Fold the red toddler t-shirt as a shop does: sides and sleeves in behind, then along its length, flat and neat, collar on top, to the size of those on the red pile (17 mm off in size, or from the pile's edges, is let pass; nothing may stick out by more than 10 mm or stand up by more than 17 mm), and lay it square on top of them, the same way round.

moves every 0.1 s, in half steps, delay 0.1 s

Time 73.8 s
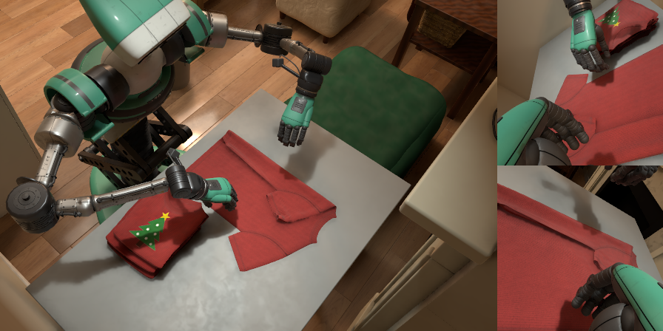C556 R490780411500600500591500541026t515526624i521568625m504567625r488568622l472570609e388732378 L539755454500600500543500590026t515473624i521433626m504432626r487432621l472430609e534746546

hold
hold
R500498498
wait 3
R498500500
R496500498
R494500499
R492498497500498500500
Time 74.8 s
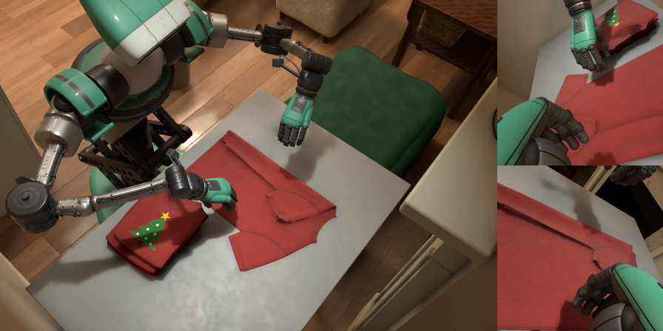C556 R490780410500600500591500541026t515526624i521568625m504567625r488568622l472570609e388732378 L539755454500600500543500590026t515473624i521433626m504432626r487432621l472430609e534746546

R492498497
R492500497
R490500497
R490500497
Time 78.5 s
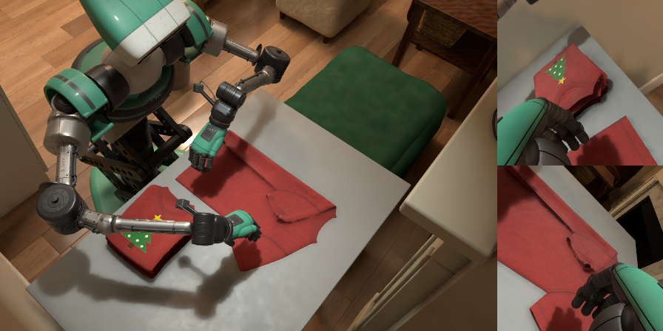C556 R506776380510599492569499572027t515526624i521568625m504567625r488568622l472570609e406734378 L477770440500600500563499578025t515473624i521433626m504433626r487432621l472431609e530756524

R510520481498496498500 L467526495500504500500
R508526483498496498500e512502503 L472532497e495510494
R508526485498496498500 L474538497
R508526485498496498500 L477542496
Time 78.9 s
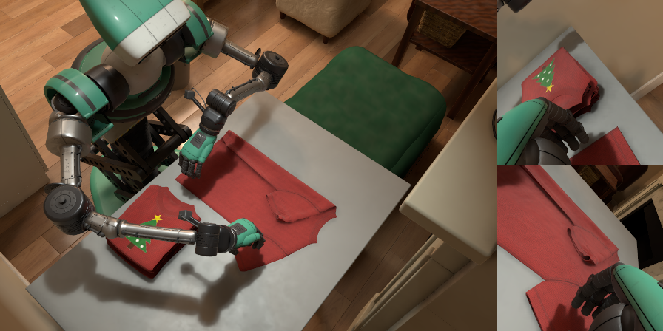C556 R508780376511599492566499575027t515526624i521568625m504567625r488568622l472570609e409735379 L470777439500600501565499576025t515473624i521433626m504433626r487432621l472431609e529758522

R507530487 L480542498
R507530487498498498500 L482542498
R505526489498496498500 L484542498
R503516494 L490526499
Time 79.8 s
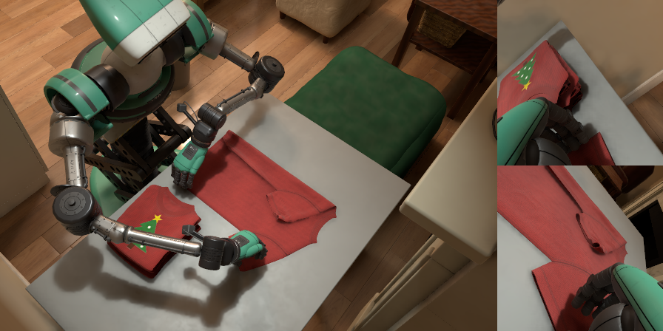C556 R510788373513599491564499577027t515526624i521568625m504567625r488568622l472570609e411738379 L466788438500600500565499576025t515473624i521433626m504433626r487432621l472431609e527763523

R504506498 L502506504
R502506500 L502506504
R502506502 L500506502
R502504500 L500506500
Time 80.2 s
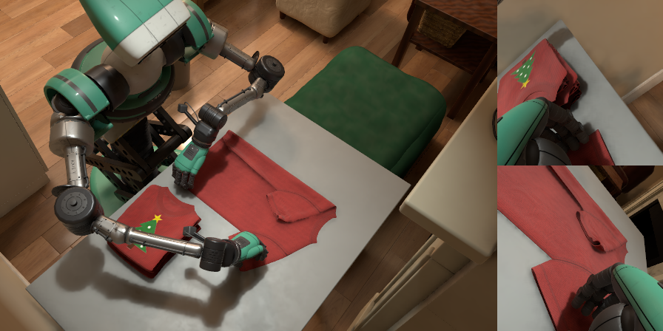C556 R511789373513599491564499577027t515526624i521568625m504567625r488568622l472570609e412739380 L466789439500600500565500576025t515473624i521433626m504433626r487432621l472431609e527764524

R500506500 L500506500
R500506500 L500506500
R500506500 L498506500
R500508500t500501500 L500508500
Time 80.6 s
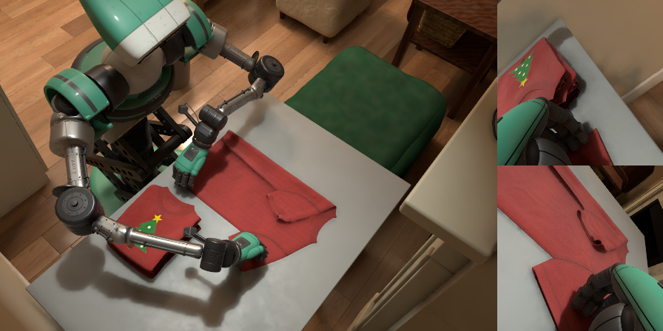C556 R511790373513599490564499577027t515526624i521568625m504567625r488568622l472570609e412739380 L466790439500600500564500576025t515473624i521433625m504434625r487432621l472431609e526764524

hold
L500506500
Lm499499500
hold
R500508498i499500500 Lt500499500
Ri499500500 Lm500499500
Ri499500501
R502508500t500505500i500496500m500496500r500495500l500495500 L502506502t500495500i500505500m500504500r500504500l500505500
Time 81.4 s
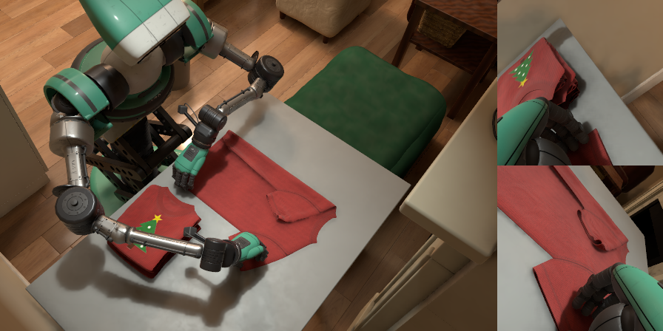C556 R511790373513599490564499577026t515526624i520567625m504567625r488568622l472570609e412739380 L466790439500600500564500576025t515474624i521433625m504433625r487432621l472431609e526764524

R504508504t500504500 L504506504
R507508505t500504500i501495500m500495500r500494500l500495500 L505506506i500505500m500505500r500505500l500505500
R507506505t501504500i501496500m500495500r500494500l500494500 L507506505t500496500i500506500m500505500r500505500l500506500
R505508506t501504500i500496500m500495500r500494500l500494500 L507506505t500496500i500505500m500505500r500505500
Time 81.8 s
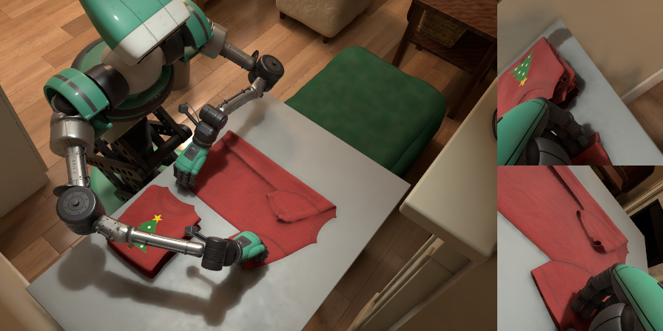C556 R512790374513599490564499577017t514530624i521561625m504561625r488561622l472563609e413739380 L467790440500600500564500576015t515469624i521439626m504439625r487438621l472437609e527764525

R505508506t501504500i500496500m500495500r500494500l501494500 L507506505t500496500i500506500m500505500r500505500l500506500
R505508506t501505500i500496500m500495500r500494500l501494500 L505506506t500496500i500506500m500505500r500505500l500506500
Rt501505500i500496500m500495500r500494500l500494500 Lt500496500i500506500m500505500r500505500l500506500
R502508502t501505500i500496500m500495500r500494500l500495500 L502506504t500496500i500506499m500505500r500505500l501506500
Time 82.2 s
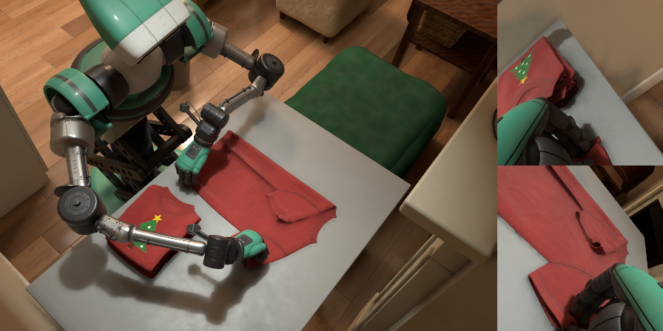C556 R513790374513599490564499577007t514534624i521556625m504555625r487553622l472556609e414739380 L467790440500600500564500577003t515464624i521446626m504445625r487444622l472445609e527764526

Rt501505500i500496500m500495500r500494500l500494500 Lt500496500i500506499m500505500r500505500l501506500
Rt501506500i500496500m500495500l500495500 L502504502t500495500i500506499m500505500r500505500
R500508500t501506500i500496500m500495500 L502506500t500494500i500503499m501506500r500505500
Rt501507500i500495500m500496500 L502506500t501495499m501503499r500504500
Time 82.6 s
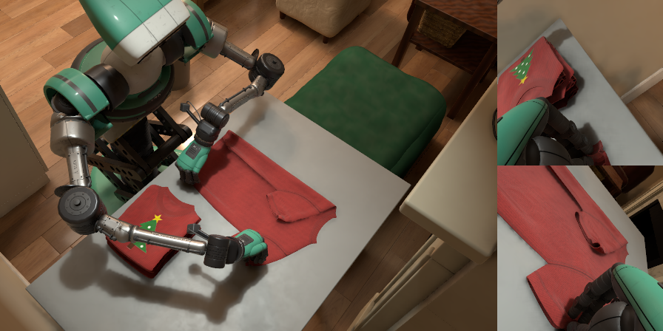C556 R513790375513599490564499577000t514538625i521553626m504550626r487547622l472549609e414739380 L467790441500600500564500576000t515463626i522448626m504450626r487451622l473451609e527764526

R500508500t501503499i500494499 Lt502483494i499511496m501505497
R500508500500500502500t501510497i500495498m501496498 Lt504470486i498518492m501508495
Rt503525490i499488495m501492496 Lt505461479i497524489m501512494
Rt505537483i498483492m501489494
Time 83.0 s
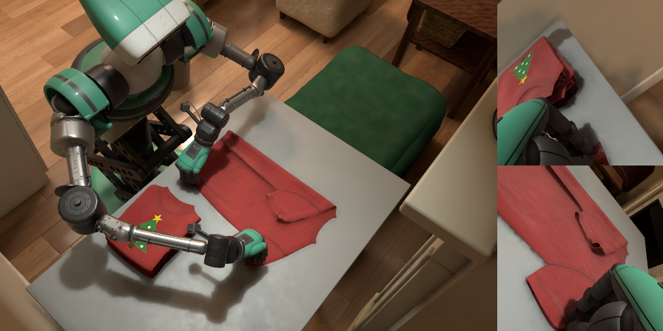C556 R513790375513599490564499577000t514537626i522550625m504549626r487547622l472549609e414739380 L467790441500600500564500576000t514461625i520449626m505450626r487452622l473451609e527764526

Rt506542478i497481490m501487493
Rt506541479 Lm498511494
hold
hold
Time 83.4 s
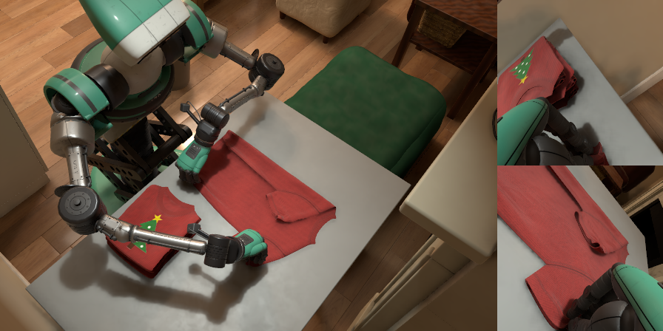C556 R513790375513599490564499577000t514541625i522552626m504550627r487547622l472549609e414739380 L467790441500600500564500576000t515462625i521449626m506450626r487453622l473451609e527764526

hold
R500498500 L502500500
R500486502498500502500 L502496502
R502478504 L502494502
R502472504 L500492502
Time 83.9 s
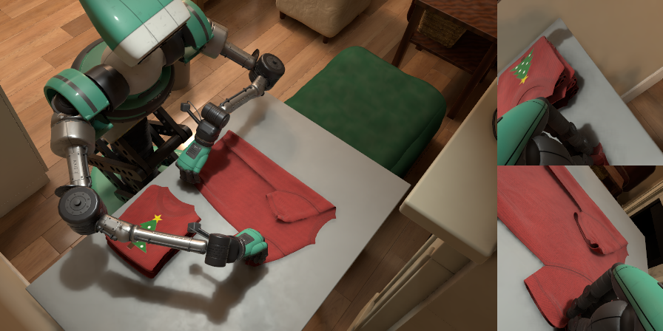C556 R513787375512599490564500577000t515542625i522552626m504550627r487547622l472549609e414738380 L468789441500600501564499576000t514462625i521450626m506450626r487453622l473451609e527764526

R503472506500500498500 L500490502498500500500
R505470506 L500490502
R507470507 L502492502
R509470511498500500500 L502492502
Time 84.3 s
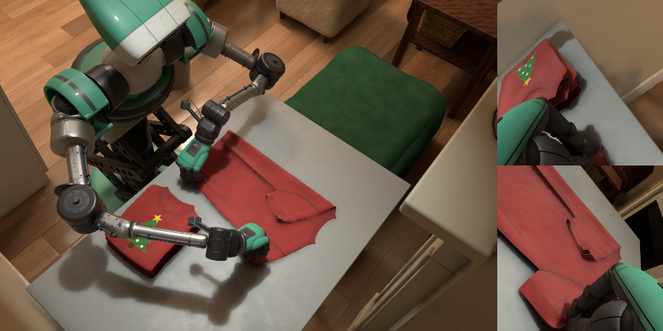C556 R514781376513599489564500577000t515542625i522552626m504550627r487547622l472549609e415736380 L468787441500600500564500576000t514462625i521450626m506450626r487453622l473451609e527763527

R512470515 L502490504
R512468517498500500500 L503490506500500502500
R516468518498500500500 L505490506498500502500
R518468522496500500500 L505490508496500502500
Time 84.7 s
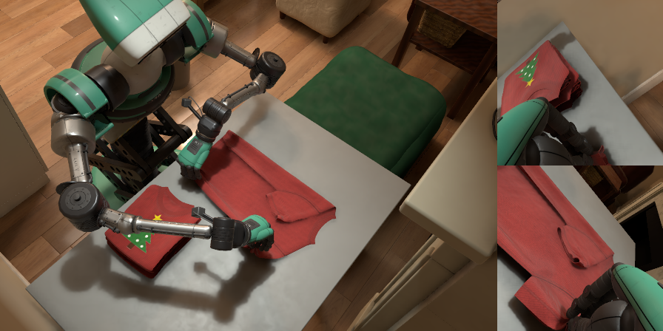C556 R517775379513598488564501576000t515542625i522552626m504550627r487547622l472549609e417734380 L469786442499600499564501576000t514462625i521450626m506450626r487453622l473451609e528763528

R521470526494500503500e519476506 L505490508496500504500
R523470530492500503500 L507490509494500505500
R528472533492500505500 L509492511492500505500
R530474537490500505500 L509492511493500507500
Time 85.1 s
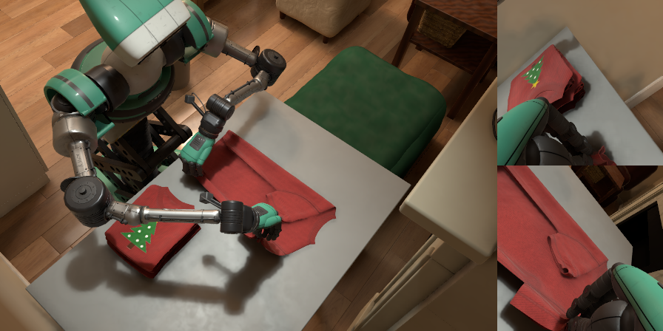C556 R522769385511598483564506576000t515542625i522552626m504550627r487547622l472549609e422729382 L470784443496600495564506576000t514462625i521450626m506450626r487453622l473451609e528763532

R533478541489500507500 L509494511491500509500
R535482543489500507500 L511494513489500509500
R537488544487500507500 L512496515489500509500
R537492546487500507500e552476531 L512498515489500509500
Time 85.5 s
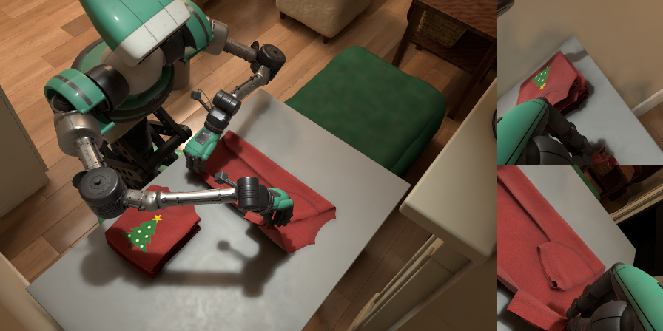C556 R528765393505597475564516575000t515542625i522552626m504550627r487547622l472549609e431725387 L472782446490599488564515576000t514462625i521450626m506450626r487453622l473451609e528764540

R539496546487500507500e552476535 L511500513489502511500
R539500546487500507500 L511500513487502511500
R537510546487500509500 L510504515487500511500
R537512542487498509500 L512504515487500509500
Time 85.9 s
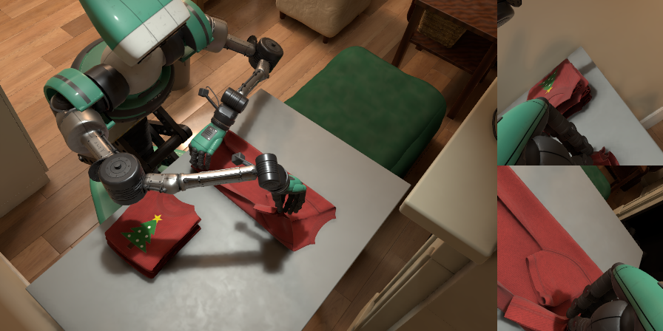C556 R536765402499594467562526573000t515542625i522552626m504550627r487547622l472549609e441722394 L474782448482596480562527573000t514462625i521450626m506450626r487453622l473451609e526766550

R533516541487498507500 L509506513489500509500
R530518539487498505500 L509506511491500507500
R528522535488500505500 L509506509493500507500
R527526531490500505500 L509508509493500507500
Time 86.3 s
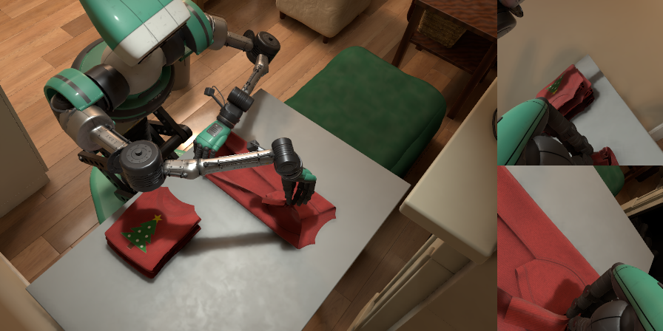C556 R543769409495591458560536571000t515542625i522552626m504550627r487547622l472549609e451722403 L476783450477593473561536571000t514462625i521450626m506450626r487453622l473451609e524766557

R523528528492500505500 L507508507493500507500
R521528524494498503500 L505510508494500505500
R516528520494500503500 L503508506496500504500
R514530519 L503508506496500502500
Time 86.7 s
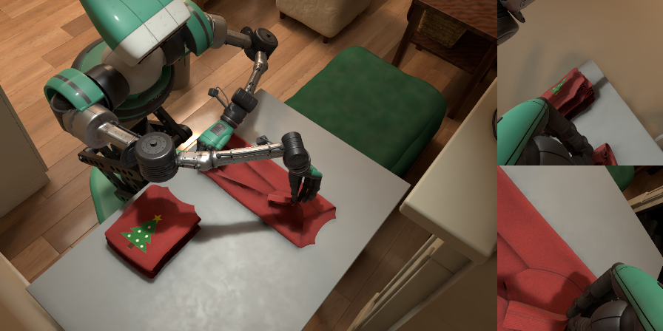C556 R547775414492589454559541570000t515543625i523552626m504550627r487547622l472549609e456724410 L477785451473591469559541570000t514462625i521450626m506450626r487453622l473451609e522767562

R512528515496500500500 L505508506
R509526511e509506513 L502508504
R507526509498498498500e507506509 L502508502
R505526508e505508506 L500508502
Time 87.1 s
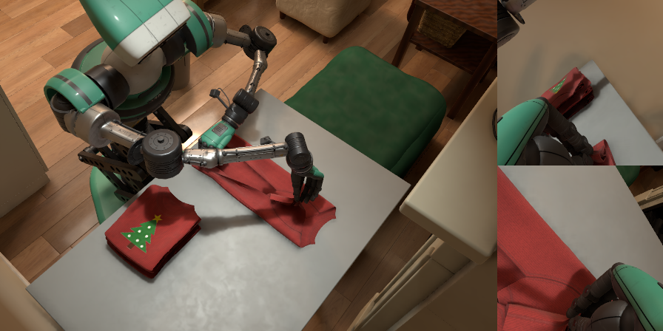C556 R549780417492587452559543569000t515543625i523552626m504550627r487547622l472549609e458726414 L477787452473591468559542569000t514462625i521450626m506450626r487453622l473451609e522767563

R505526506e502514504 L500506502
R502524504e502518502 L500506502
R502522502e502520500 L500506500
R500520502e500518500 L500506500
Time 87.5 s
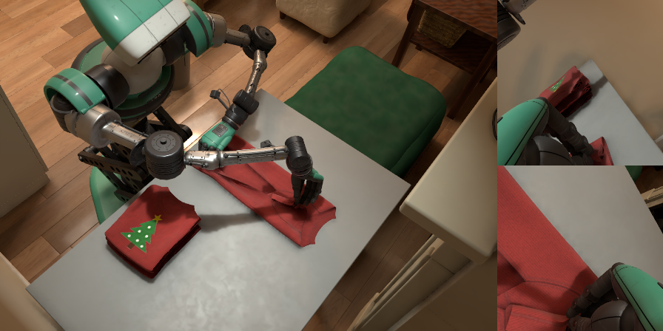C556 R550786418493587452558543569000t515543625i523552626m504550627r487547622l472549609e459729414 L478788452473591468559542569000t514462625i521450626m506450626r487453622l473451609e521767564

R500514502 L500506500
hold
R500500500
hold
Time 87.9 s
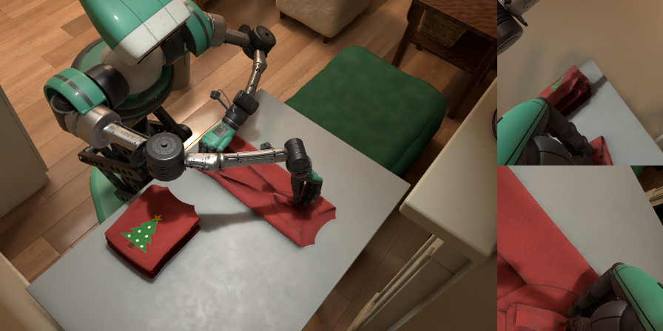C556 R550787418493587452558543569000t515543625i523552626m504550627r487547622l472549609e459731414 L478788452473591468559542569000t514462625i521450626m506450626r487453622l473451609e521767564

hold
R500500500502500498500
R502498502505500493500t505531484i497482492m500489493r500502500l500502500 L500500502506500495500t505467483i498518491m499508495r500498500l499498500
R502496502511500491500t502512494i498496497m500503498r499511501l499509501 L502498502511500491500t503485493i500504498m499497498r500492500l498490501
R502494502517500488500t501490499i499509499m501513498r500515500l499520501 L502498504517500486500t501506499i500489500m499489500r499480502l499483501
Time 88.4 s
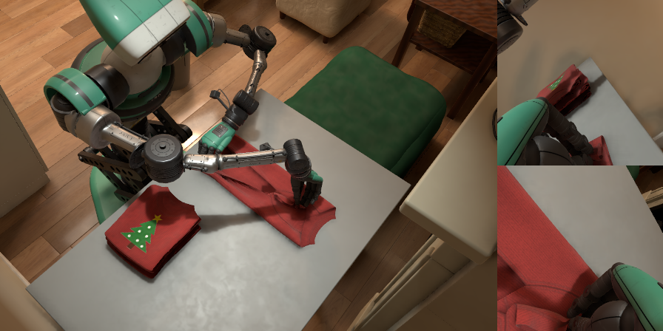C556 R550787418496589455560538571000t513543624i521553626m501551627r487550622l472552610e458731412 L478788453475593471560538570000t514460624i522448626m504449625r487450622l472448610e522766563

R502494504517500486500t502483500i500514500m502515499r499515501l500515500 L502498504517498486500t501513500i499485500m500484500r500485501l500482500
R502494504517500486500t502480501i500515499m502514499r501507499 L502496504517498486500t500516501i499482500m500485500r501492499l501489499
R503494506517500488500t501488501i500508500m500507500r500507499l501505499 L500494504515500488500t500510501i500491500m500493500r501496499l501495499
R503492506517500488500t500497500 L500494504515500488500t500503500i500498499r500497499
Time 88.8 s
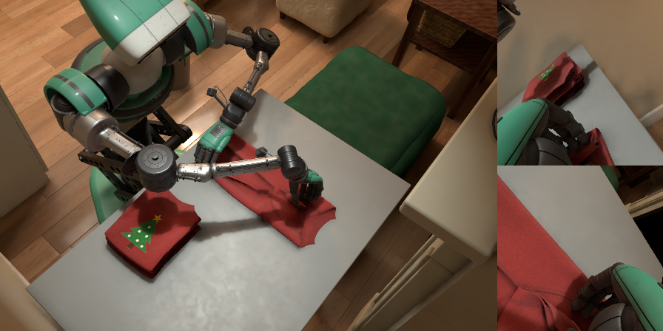C556 R551786420505595468563522575028t515525624i521568625m504568625r487566622l472568610e454733406 L479788454485597483563522575027t515474624i521431626m504432625r488434622l472431609e525765558

R503494506517500486500i500499500 L502496504517500486500i500502499
R504494504517500486500i500499500r500501500 L502496502517500486500t500499500
R502496504517500488500 L500496502515500486500i500501500
R503498508515500488500 L503496506515500488500
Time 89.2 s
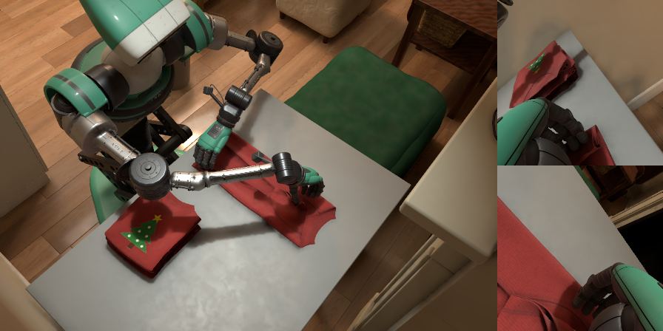C556 R552785421514597479564507576026t515526624i521567625m504568625r487568621l472570609e450737402 L480787455495600494564508576026t515474624i521433625m504433625r487433621l472430609e527763551

R505498510515500488500 L505496508515500488500
R505498512513500491500 L507498507515500488500
R505500512513500491500 L507500507515500486500
R505500512513500491500 L505500508515500486500
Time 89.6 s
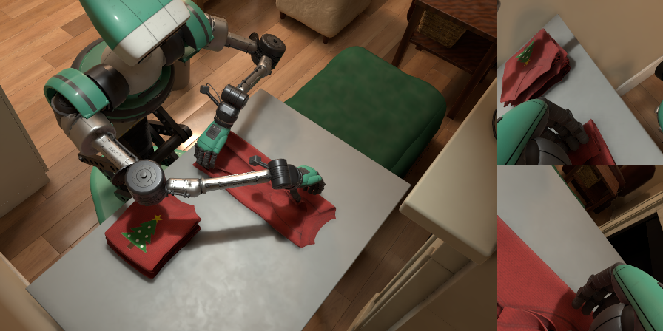C556 R554785424520597487564497577026t515526624i521567625m504568625r487568621l472570609e448740400 L481787457503600503564496577025t515473624i521433625m504433625r487433621l472430609e529761546

R505500510515500490500e491512493 L505500508517500486500
R507498511515500488500 L505500510517500488500
R505500512513500489500 L507498509515500488500
R505500512513500491500 L507500509515500488500e507482475
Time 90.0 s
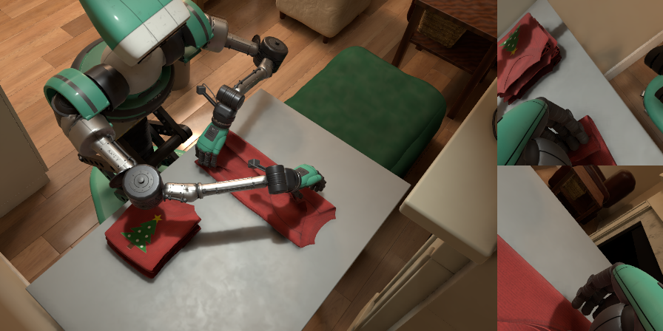C556 R555785426528596496564485576026t515526624i521567625m504568625r487568621l472570609e446743399 L483787459511598514563482575025t515473624i521433625m504433625r487433621l472430609e530759541

R505498512513500491500 L507500507515500488500
R507498513 L507500509509500491500
R509498513504500496500 L507500511
R510496515 L509500513502500498500m500501500
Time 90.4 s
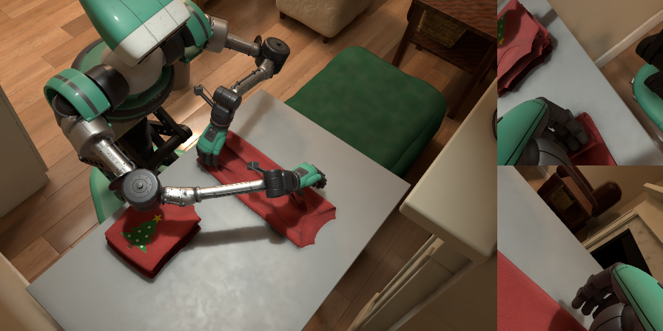C556 R557785429532595502563477574026t515526624i521567625m504568625r487568621l472570609e446746399 L485787461517596521562473574025t515473624i521433625m504433625r487433621l472430609e531756538

R508498515500500498500 L509500511
R509496513500500498500 L509500509502500498500
R509496513502500498500 L509500511
R510496515502500498500 L509498511502500500500m500499500
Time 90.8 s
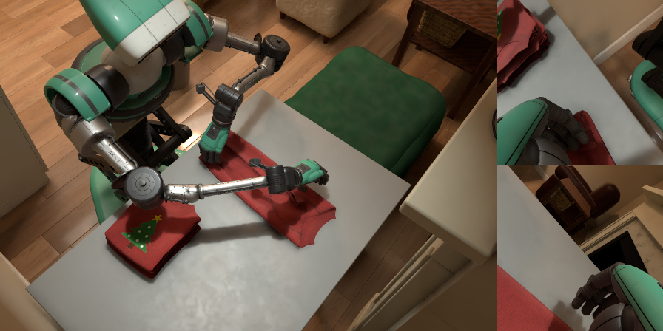C556 R559784432533594503562475574026t515526624i521567625m504568625r487568621l472570609e447746401 L487787464518596522561471574025t515473624i521433625m504434625r487433621l472430609e532756541

R510496515 L507500513502500500500
R510496515500500498500 L509500511502500498500
R507496513 L509500511502502498500
R505498510502502498500
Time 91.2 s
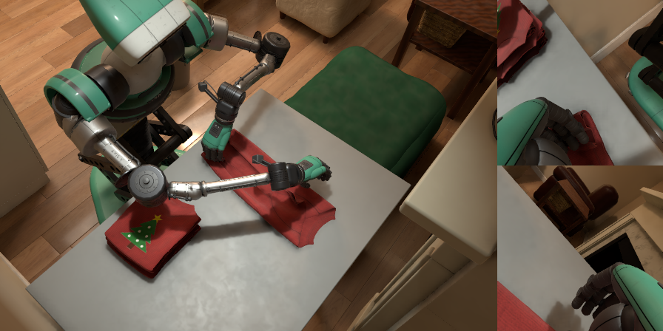C556 R561784435534594503562475574026t515526624i521567625m504568625r487568621l472570609e449746403 L489787466519595523562470573025t515473624i521433625m504433625r487433621l472430609e532755543

hold
hold
Lm500501500
hold
hold
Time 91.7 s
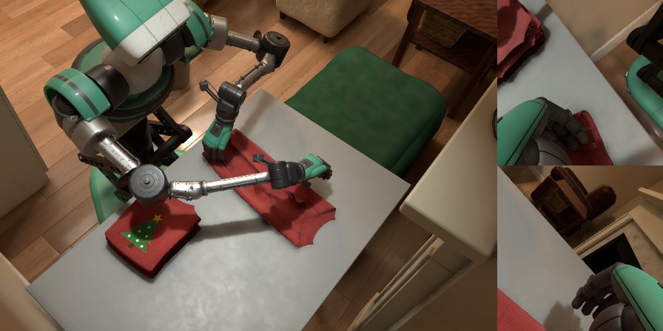C556 R561784435535594504563474574026t515526624i521567625m504568625r487568621l472570609e449746403 L489787466519595523562470573025t515473624i521433625m504433625r487433621l472430609e532755543

hold
hold
hold
hold
hold
Lm499499500
hold
hold
hold
Lm501500501
hold
hold
hold
hold
Lm500500499
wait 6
R500482500498502502500 L498500500
R500464498499504506500 L496500498
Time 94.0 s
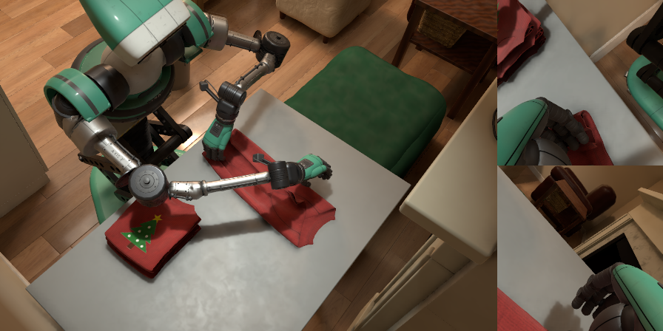C556 R561783435534594503563474573026t515526624i521567625m504568625r487568621l472570609e449746403 L489787466519595523562470573025t515473624i521433625m504433625r487433621l472430609e532755543

R502450498497506506500 L496500496
R500452496499506508500 L495500494
R499456494499506508500e508462501 L495500494
R499462492499508508500 L493500495m499500501
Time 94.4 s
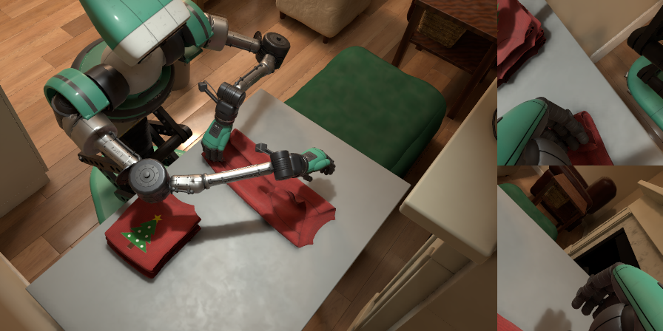C556 R561773434529596501567479571026t515526624i521567625m504568625r487568621l472570609e450739403 L488787465519595523562470573025t515473624i521434625m504433625r487433621l472430609e532755542

R499468490499510508500 L493500495
R497476488499514506500 L493498495
R494478483501516506500 L493498495
R489480477501516506500 L493500493
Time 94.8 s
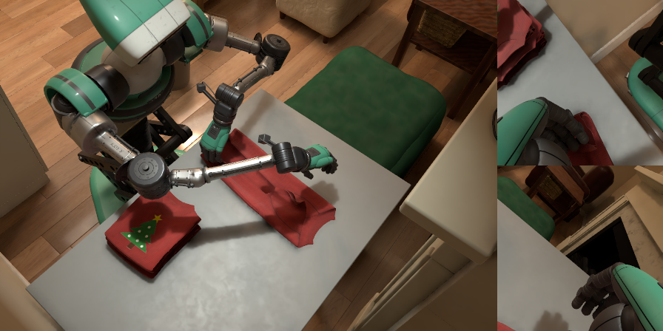C556 R561768431525597498574482564026t515526624i521567625m504568625r487568621l472570609e450734402 L487787464519595523562470573025t515473624i521434625m503434626r487433621l472430609e532756540

R487480469501518506500 L493500493
R482482466501518508500 L493500493m501499500
R478482460501518508500 L493500493
R475482454501518508500 L493500493
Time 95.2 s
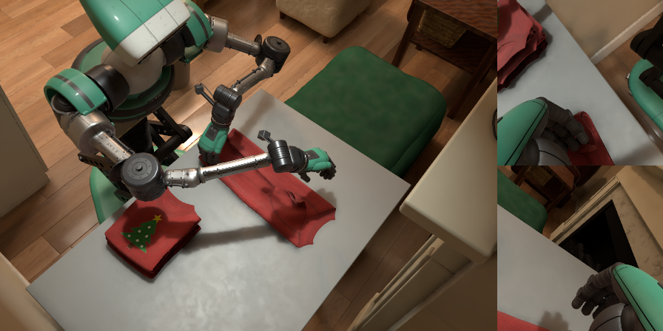C556 R556764423519598496584486553026t515526624i521567625m504568625r487568621l472570609e447730398 L485787462519595523562470573025t515473624i521434625m504434625r487433621l472430609e531756538

R470486449503518506500 L493500493
R470488445503518506500e469482473 L493500495
R468490443501518506500 L493500495
R468490445501516506500 L493498495
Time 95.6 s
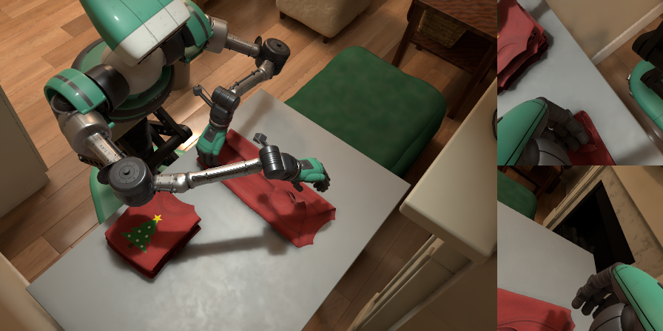C556 R551762413515599495590489543026t515526624i521567625m504568625r487568621l472570609e441727393 L484787461519595523562470573025t515473624i521434625m504434625r487433621l472430609e531756536

R466492445501516506500 L493498495m500498500
R468494443501514506500 L493500495
R468494445501514506500 L495500494
R468496447501512506500 L495500494
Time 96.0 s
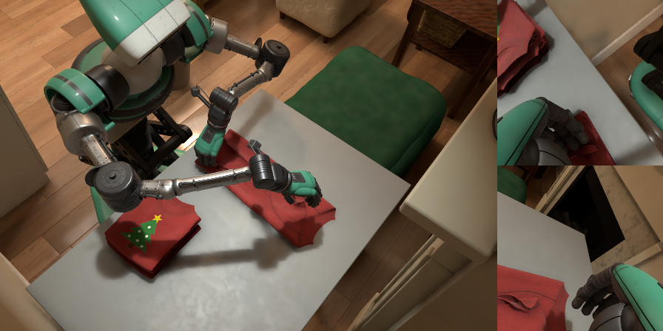C556 R544761402510599494594492533026t515526624i521567625m504568625r487568621l472570609e434727389 L483787460520595523562470573025t515473624i521434625m504433625r487433621l472430609e531757534

R468498447501512506500 L496500496
R471498451500510504500e474492487 L496500496
R480498468500508502500 Lm499500500
Lm500501500
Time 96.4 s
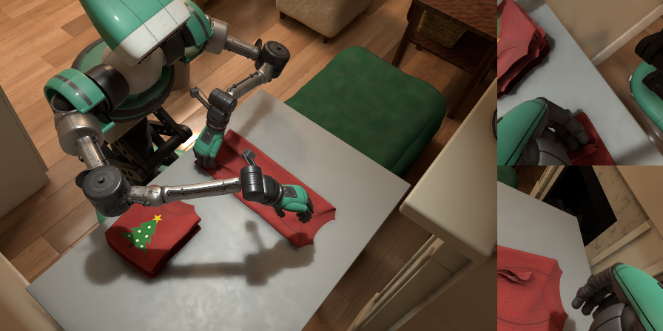C556 R538760392507600494596494526026t515526624i521567625m504568625r487568621l472570609e429725386 L483787459520595523562470573025t515473624i521434625m504432625r487433621l472430609e531756533

hold
hold
hold
hold
hold
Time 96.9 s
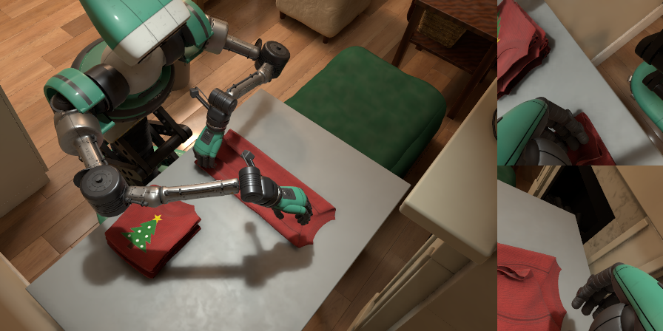C556 R538760392507600494597495526026t515526624i521567625m504568625r487568621l472570609e429725386 L483787459519595523562470573025t515473624i521434625m504433625r487433621l472430609e531756533

hold
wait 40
R501500514500492498500 L500480500
R505502528500486496500 L500462500
R506504538502484496500 L498454500500498500500
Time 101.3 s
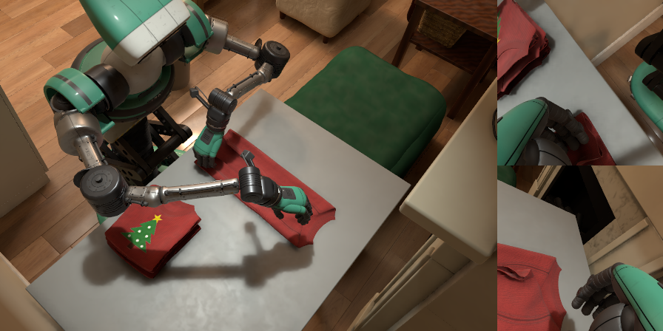C556 R539760394508599494596494529026t515526624i521567625m504568625r487568621l472570609e430726386 L483785459519595523562470573025t515473624i521434625m504433625r487433621l472430609e531755532

R506506538501482494500 L500458502
R506512538499480494500 L506462501496494502500
R506514538499480494500 L512464503492488503500
R506518540501478494500 L525466505490484503500
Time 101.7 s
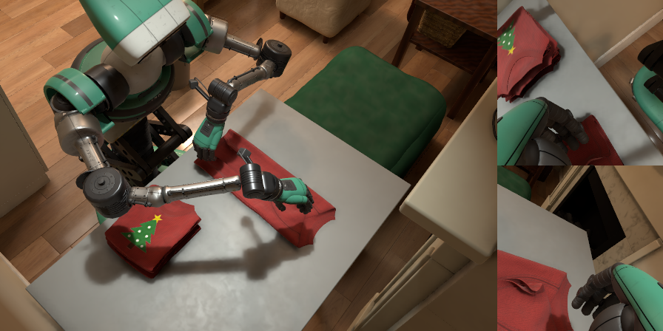C556 R540762402513599495591490541026t515526624i521567625m504568625r487568621l472570609e431729386 L483777459518596522560472575025t515473624i521434625m504433625r487433621l472430609e532752532

R508524539501476492500 L535466508490484503500
R510530537501476492500 L547468509490484505500
R510532535499474492500 L555468508490484505500
R509536531499474492500e511524507 L566470511490482505500
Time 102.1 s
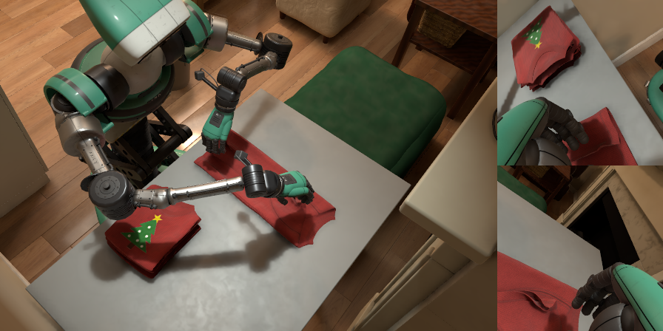C556 R542768409518598499582486555026t515526624i521567625m504568625r487568621l472570609e433735388 L491770460513598517551479583025t515473624i521434625m504433625r487433621l472430609e533750541

R509536529501476492500 L572472512490482503500e500484560
R509536525501478492500 L578476514488480503500
R510534521501478492500 L580476512488480503500
R510536517499480494500 L576484512490482505500
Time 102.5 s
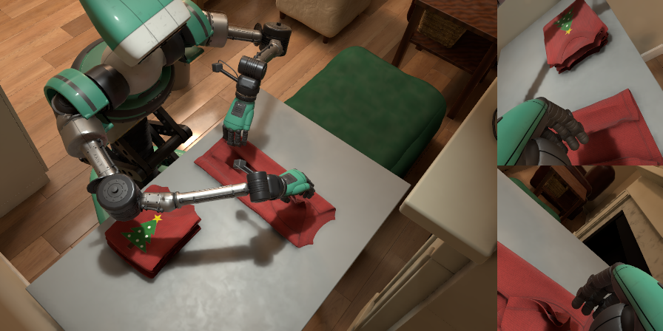C556 R545776416524597503569481570026t515526624i521567625m504568625r487568621l472570609e435740390 L508764463507599510538488592025t515473624i521434625m504433625r487433621l472430609e532748553

R510536515500484496500 L571486508492482503500
R507538513 L569488507494482503500
R507536511 L569488507496484500500
R509526511 L569490507496484500500
